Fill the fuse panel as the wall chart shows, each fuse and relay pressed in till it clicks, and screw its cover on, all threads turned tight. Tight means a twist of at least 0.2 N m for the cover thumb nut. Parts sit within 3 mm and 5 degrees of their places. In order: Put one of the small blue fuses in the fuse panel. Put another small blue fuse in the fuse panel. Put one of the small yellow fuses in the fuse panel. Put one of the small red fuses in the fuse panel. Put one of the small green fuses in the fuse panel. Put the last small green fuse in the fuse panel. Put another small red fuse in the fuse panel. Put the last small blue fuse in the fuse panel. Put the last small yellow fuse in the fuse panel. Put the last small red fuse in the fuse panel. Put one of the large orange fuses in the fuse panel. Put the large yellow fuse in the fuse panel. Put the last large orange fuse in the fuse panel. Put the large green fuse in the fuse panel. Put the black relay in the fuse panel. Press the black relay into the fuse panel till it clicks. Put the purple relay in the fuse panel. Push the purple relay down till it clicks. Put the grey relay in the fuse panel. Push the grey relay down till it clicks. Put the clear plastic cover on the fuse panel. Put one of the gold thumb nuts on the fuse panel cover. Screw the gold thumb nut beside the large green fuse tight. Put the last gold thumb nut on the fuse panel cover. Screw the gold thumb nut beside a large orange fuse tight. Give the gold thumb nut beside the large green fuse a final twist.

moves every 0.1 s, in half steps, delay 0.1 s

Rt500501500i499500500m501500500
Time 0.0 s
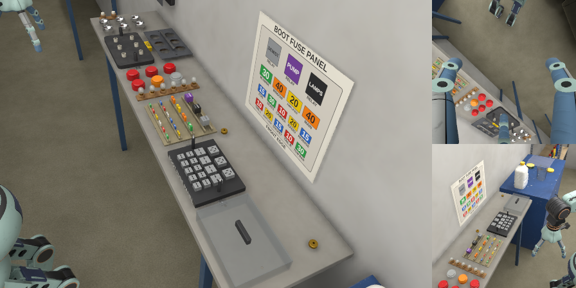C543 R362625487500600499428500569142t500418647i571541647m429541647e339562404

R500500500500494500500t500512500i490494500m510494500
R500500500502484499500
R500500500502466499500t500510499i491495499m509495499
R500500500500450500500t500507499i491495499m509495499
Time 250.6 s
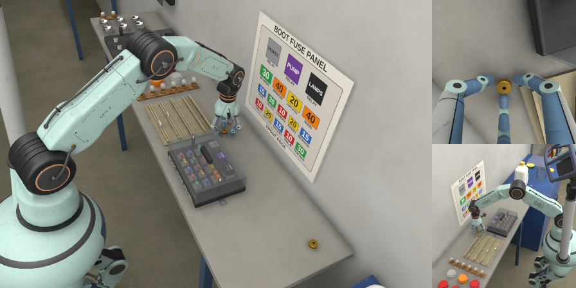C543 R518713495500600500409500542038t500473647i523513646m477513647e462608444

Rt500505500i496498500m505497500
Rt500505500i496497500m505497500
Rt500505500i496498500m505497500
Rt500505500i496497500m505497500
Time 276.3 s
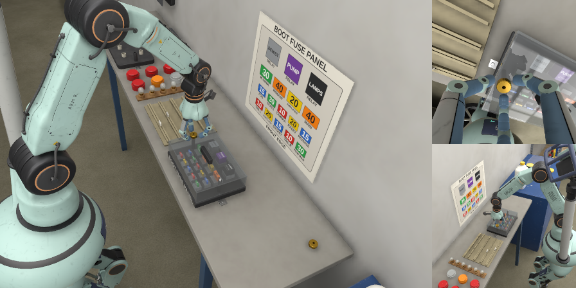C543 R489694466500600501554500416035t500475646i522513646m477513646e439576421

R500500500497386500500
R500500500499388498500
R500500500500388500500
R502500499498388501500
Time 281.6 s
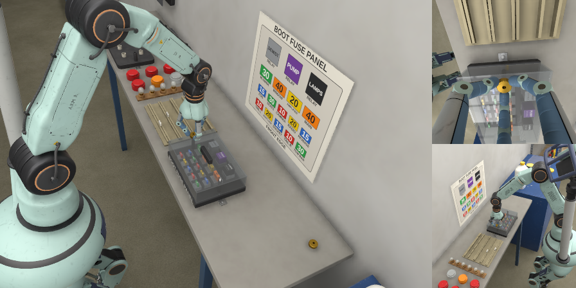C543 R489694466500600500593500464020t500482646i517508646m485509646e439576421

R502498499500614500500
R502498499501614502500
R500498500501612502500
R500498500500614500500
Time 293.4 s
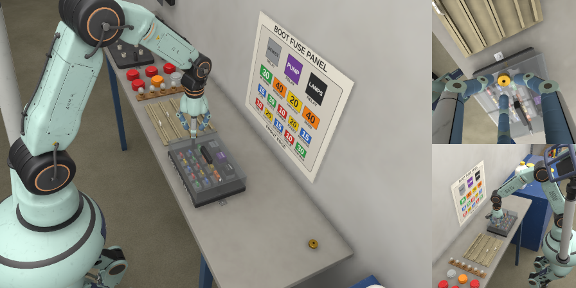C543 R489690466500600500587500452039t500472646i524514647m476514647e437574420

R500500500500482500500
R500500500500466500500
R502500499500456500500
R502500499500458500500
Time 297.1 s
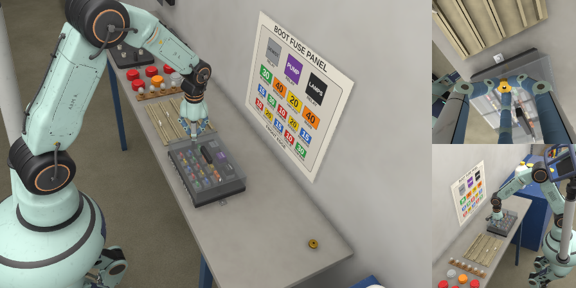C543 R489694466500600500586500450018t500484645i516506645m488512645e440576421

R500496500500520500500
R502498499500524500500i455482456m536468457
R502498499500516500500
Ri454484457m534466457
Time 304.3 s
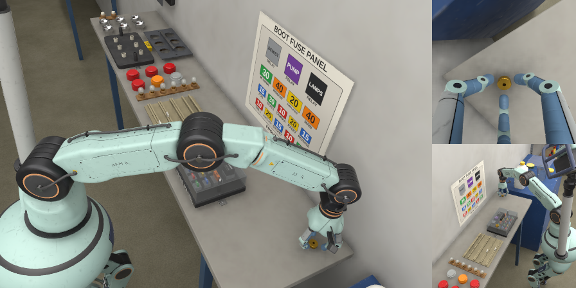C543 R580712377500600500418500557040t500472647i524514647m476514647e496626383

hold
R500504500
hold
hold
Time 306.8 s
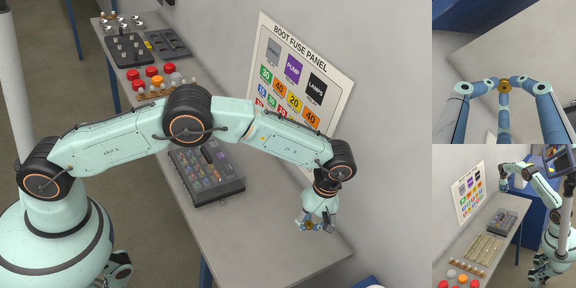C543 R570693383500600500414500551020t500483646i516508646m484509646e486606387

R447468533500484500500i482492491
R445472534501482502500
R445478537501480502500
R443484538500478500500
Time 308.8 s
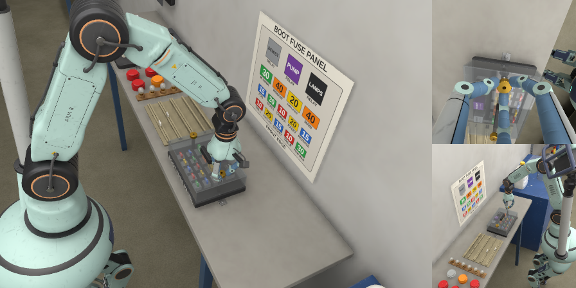C543 R511690419500600500400500493020t500483646i516509646m484509646e446572401

R498508501
R500504500i482492490m518492491
hold
hold
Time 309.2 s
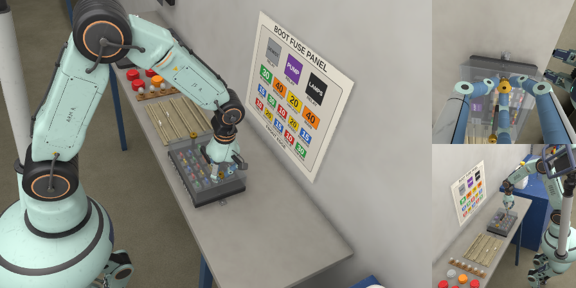C543 R511691419500600500400500493020t500483646i516509646m484509646e447572401

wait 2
R501502502
R503504503
R501506502
R500508500
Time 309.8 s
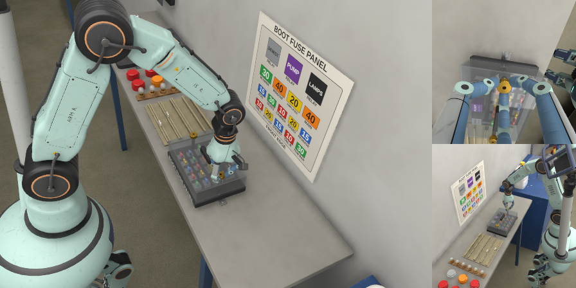C543 R511692419500600500400500493020t500483646i516509646m484509646e448572401

R500508500
R500506500
R500506500
R500506500
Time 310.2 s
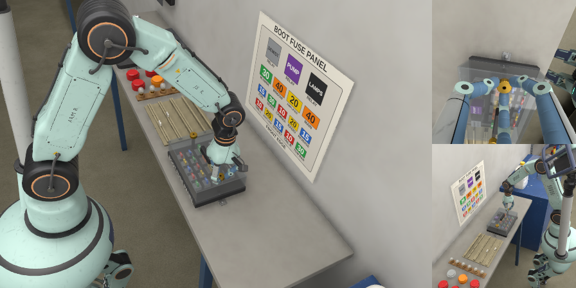C543 R511693419500600500400500493020t500483646i516509646m484509646e449573401

R500504500
hold
hold
R500502500500510500500i482493491
R500502500500524500500
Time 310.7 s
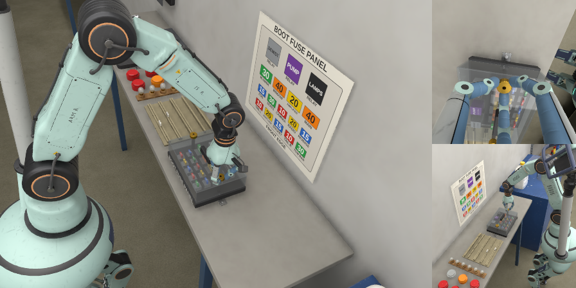C543 R511694419500600500400500495020t500483646i516509646m484509646e449573401

R500502500500542500500
R500502500500560500500
R500502500500582500500
R500502500500600500500
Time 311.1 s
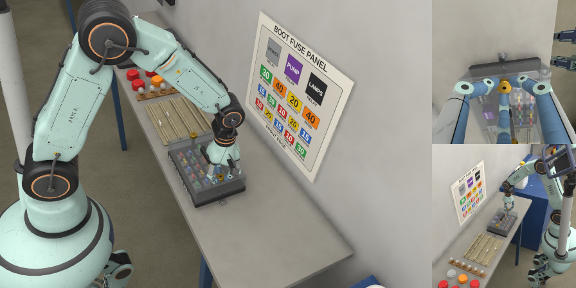C543 R511694419500600500407500538020t500483646i516509646m484509646e449573402

R500502500500610500500
R500502500503614500500
R500502500503616500500
R500502500500616500500
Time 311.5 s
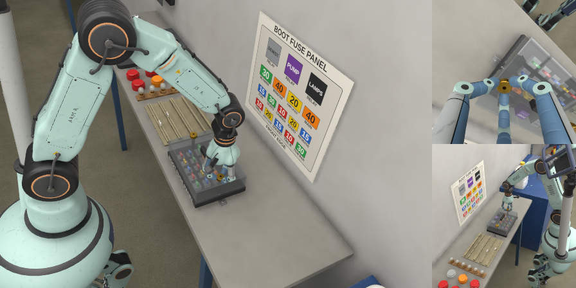C543 R511694419500600500465500594020t500483646i516509646m484509646e449573401

R500502500500616500500
R502502499502616499500
R502502499503616500500
R500502500501616502500i481494491
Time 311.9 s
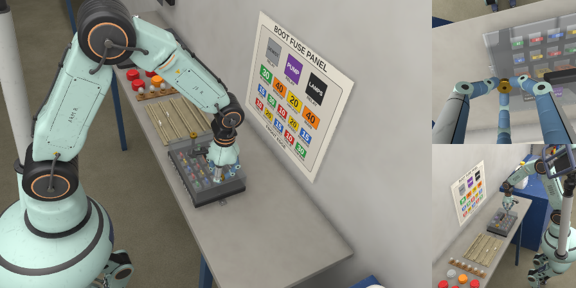C543 R511694419500600500548500588020t500483646i516509646m484510646e449573401

R500502500501614502500
R502502499500614500500
R502502499502614499500
R500502500502616499500
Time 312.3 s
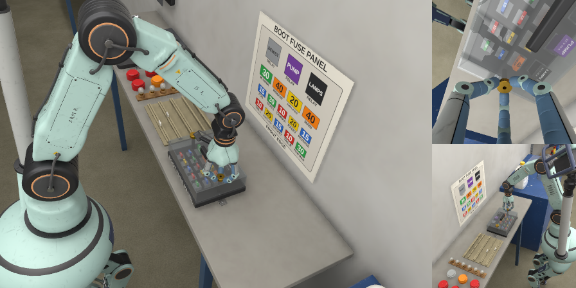C543 R511694419500600500597500522020t500483646i516509647m485510646e449573401

R502502499500614500500
R502502499501612502500
R502502499502614499500
R502502499502614499500
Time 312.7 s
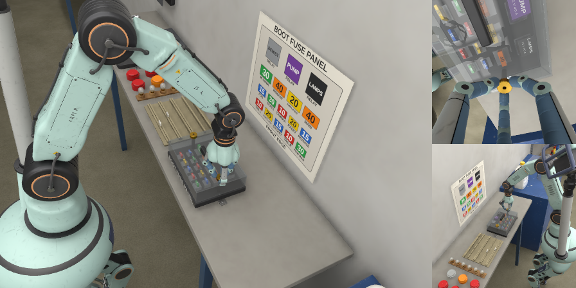C543 R511694419500600500581500441020t500483646i516509647m485509646e449573402

R502502499500614500500
R502502499501616502500
R502502499502614499500
R502502499502614499500i480494490m517491491
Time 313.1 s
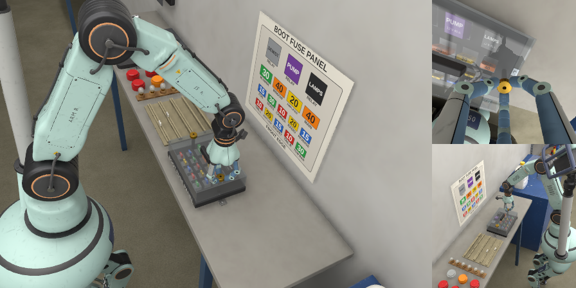C543 R511694419500600500509500400020t500483646i516509647m484509646e449573402

R500502500500614500500
R502502499501612502500
R500502497501602502500
R499502498500592500500
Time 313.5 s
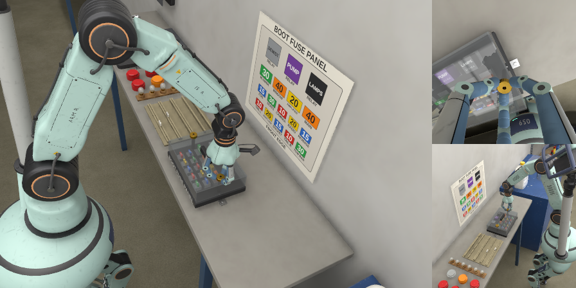C543 R511694419500600500433500426020t500483646i515509646m484509646e449573402

R500502500500570500500
R500500500500548500500
R500502500500524500500
hold
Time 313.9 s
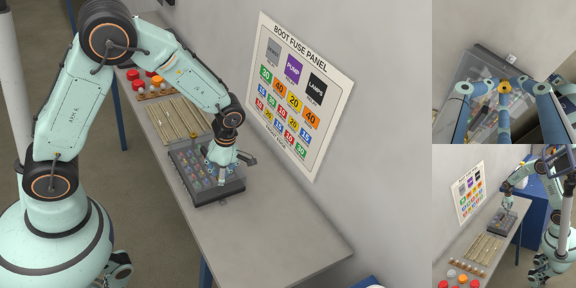C543 R511694419500600500410500455020t500483646i515509646m484509646e449573402

hold
Rt500508496i485495493m513494494
R499502498500496500500t500503499i495498498m505498498
R499502498500488500500t500499500i501501500m499500500
R500502500500476500500t500497500i503502500m498501500
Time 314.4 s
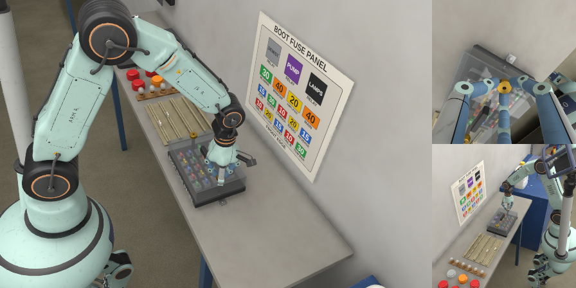C543 R511694419500600500411500454021t500482646i516510647m483509647e449573402

R500502500500458500500t500495500i504503500m496503500
R500500500500438500500t500493500i506503500m495504500
R500500500499418498500
R500500500499402498500t500497500i503501500m498501500
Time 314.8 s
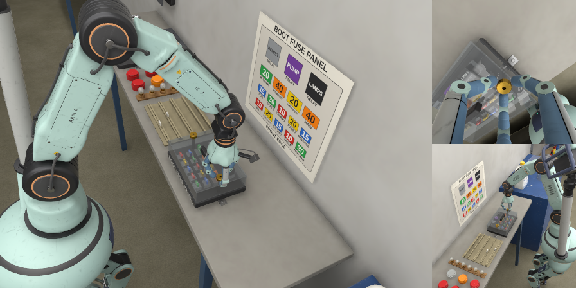C543 R511694419500600500434500425033t500476646i521513647m479512647e449573402

R500500500498392501500i501500500
R500500500498388501500
R500500500500388500500
R499500498500386500500
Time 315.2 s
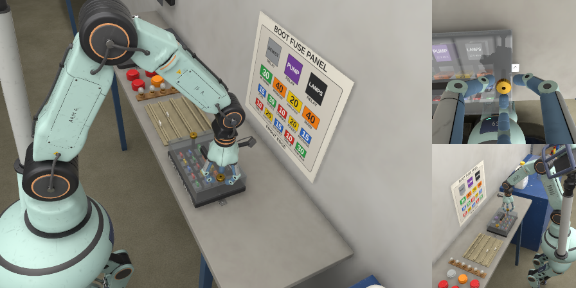C543 R511694419500600500508500400036t500474646i522513647m477513647e449573402

R499500498500386500500
R500500500500388500500
R500500500499386498500
R500500500497386500500
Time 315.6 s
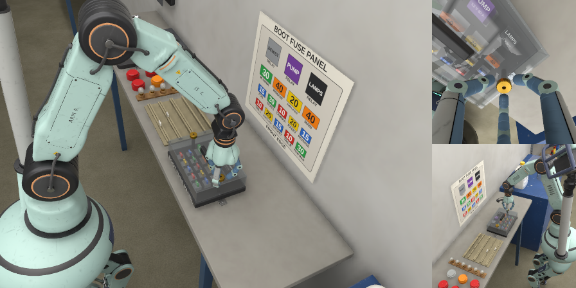C543 R511694419500600500580500440036t500474646i522513647m477513647e449573401

R500500500498386501500
R501500502498386501500
R500500500500388500500
R500500500500386500500
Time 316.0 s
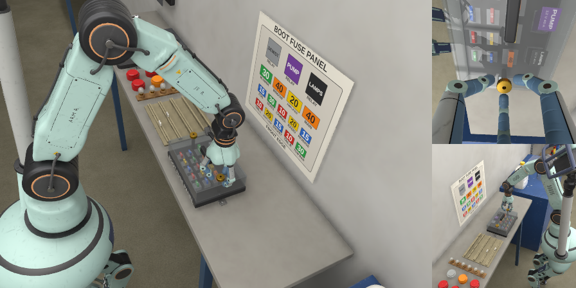C543 R511694419500600500598500521036t500474646i522513647m477513647e449573402

R500500500500386500500
R500500500499386498500
R500500500497386500500
R500500500497386500500
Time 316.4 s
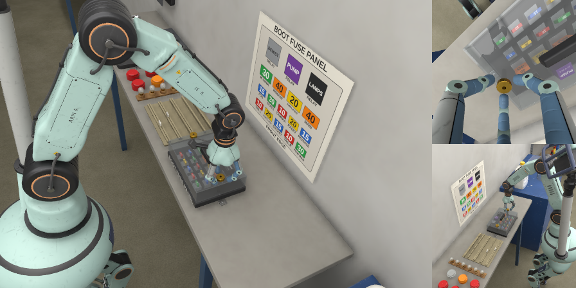C543 R511694419500600500549500587036t500474646i522513647m477513647e449573402

R500500500500386500500
R500500500500386500500
R500500500497386500500
R500500500497386500500
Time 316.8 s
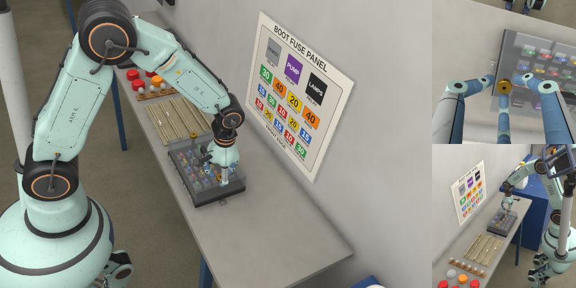C543 R511694419500600500466500594036t500474646i522513647m477513647e449573402

R500500500500388500500
R500500500500390500500
R500500500500396500500
R500498500497410500500
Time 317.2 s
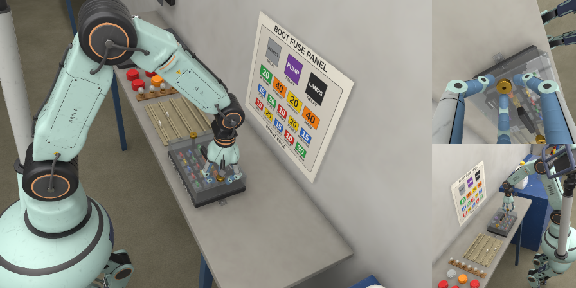C543 R511694419500600500407500538036t500474646i522513647m477513647e449573401

R500500500499430498500
R500500500500452500500
R500500500500476500500
R500500500500492500500
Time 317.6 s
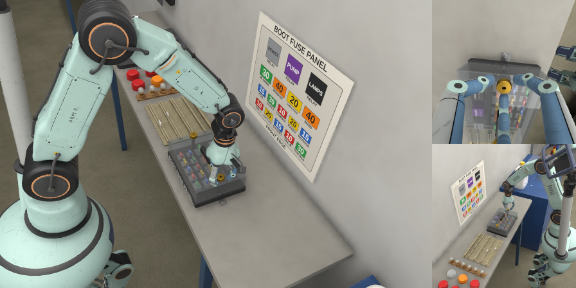C543 R511694419500600500400500493036t500474646i522513647m477513647e449573402

hold
hold
R500500500500502500500t500504500i496497500m505497500
R500500500500504500500
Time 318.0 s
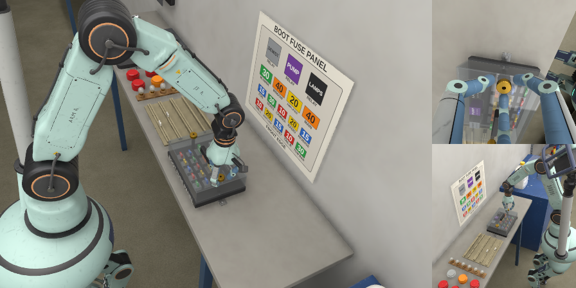C543 R511694419500600500400500492034t500475646i522512647m478512647e449573402

R500500500500504500500t500504500i495497500m505497500
R500500500500506500500t500504501i495498500m505497500
R500500500500514500500t500504501i495498500m505497500
R500500500500524500500t500505500i495497500m501500499
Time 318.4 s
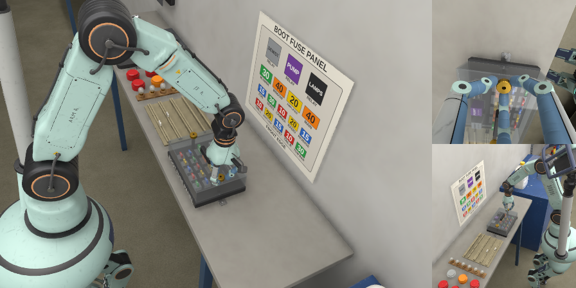C543 R511694419500600500400500498023t500480647i517509647m483510648e449573402

R500500500500540500500t500503499i497498499m505497498
R500500500500558500500t500507496i491496495m510493494
R500500500500582500500t500509495i488495493m513491493
R500500500502598499500t500508496
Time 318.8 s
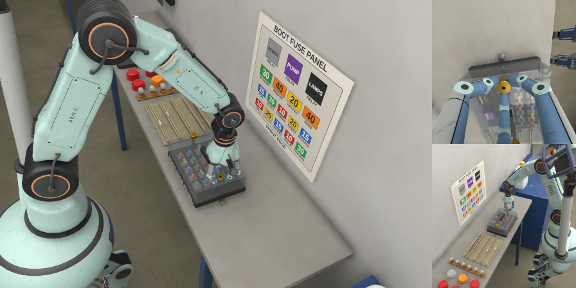C543 R511694419500600500408500540020t500482646i515508646m484510647e449573402

R502500499502608499500t500508496m512491493
R502498499501612502500t500509496i487495494m513490493
R500498500501612502500t500510495i485494492m515488491
R502500499502614499500t500511495i485493492
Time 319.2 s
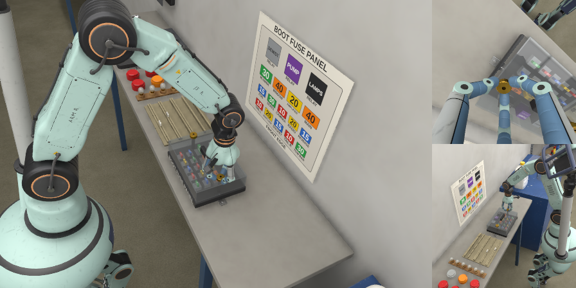C543 R511694419500600500467500595020t500482646i515508646m484510647e449573402

R502498499502612499500
R502498499501612502500i484493492
R502498499501612502500
R502498499500614500500
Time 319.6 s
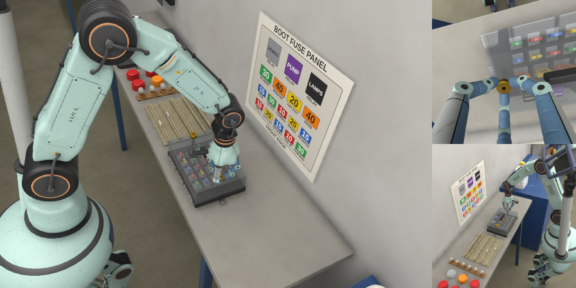C543 R511694419500600500548500588020t500482646i515508646m485510647e449573402

R502498499500616500500
R502498499502612499500
R502498499502612499500
R500498497502614499500i484495492m514487491
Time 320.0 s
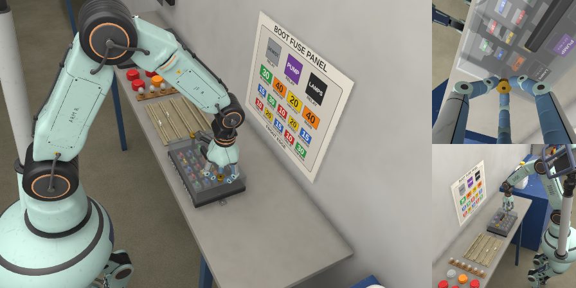C543 R511694419500600500598500522020t500482646i515508646m485510647e449573402

R500498497501616502500
R500498497501616502500
R499498498500614500500
R499498498502614499500
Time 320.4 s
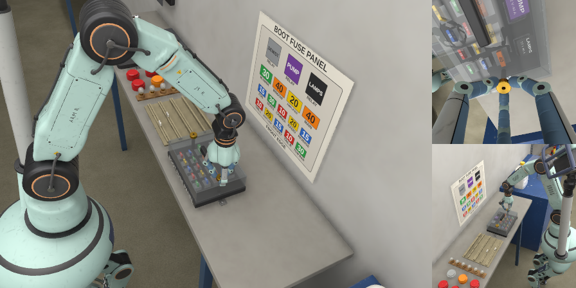C543 R511694419500600500580500441020t500482646i515508646m484509647e449573402

R499498498502614499500
R499498498500614500500
R499498498500612500500
R499498498502614499500
